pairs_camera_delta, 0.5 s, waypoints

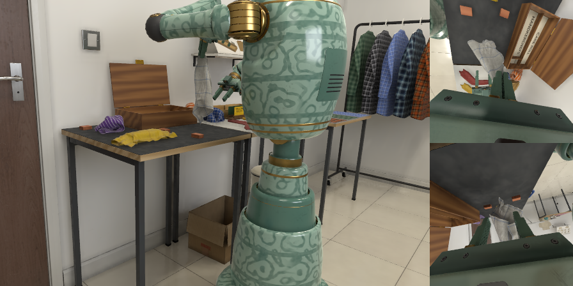R 24 -217 1606, -53 73 -43, 76 18 -63, 50. L -58 -384 1451, -20 80 56, -70 -52 49, 2. Base. Camera 1094, 4 -97 -22

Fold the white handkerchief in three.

R: position x=-12 y=-8 z=-9 rotation rx=-4.2 ry=-10.1 rz=+0.0 grip=-16 | L: grip=+1 | base forward=+0 left=+0 turn_left=+0.0
